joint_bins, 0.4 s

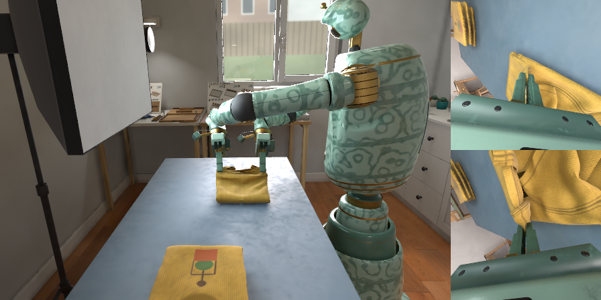R joints 66 4 -80 94 91 -69 82, 361 182 78, -17 65 -74, 24 -70 -67, 4. L joints 91 19 -103 72 141 -150 -43, 507 233 81, -27 61 -75, 25 -70 -67, 5. Torso joints 280. Base. Camera 133 1138 461, 35 -89 -30, -93 -36 -2

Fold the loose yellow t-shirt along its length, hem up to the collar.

129 123 127 124 129 127 126 0 128 134 128 135 127 130 129 0 128 128 128 124
